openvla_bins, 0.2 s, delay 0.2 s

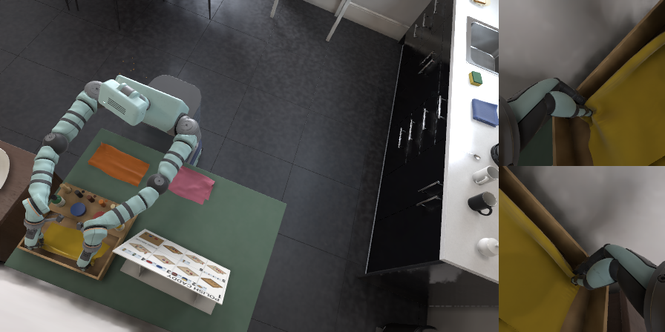R -836 312 1222, -21 47 86, -31 80 -51, 0, tips 13 33 105, 18 41 105, 5 40 105. L -646 388 1225, -22 47 86, 32 -80 51, 0, tips 13 -35 106, 19 -46 106, 4 -44 106. Base. Camera 2214, 19 -41 -89

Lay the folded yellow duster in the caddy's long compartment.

128 127 128 128 128 128 76 128 127 128 127 130 127 127 130 128 128 127 128 128 128 128 71 128 129 128 128 127 128 128 126 128 128 128 128
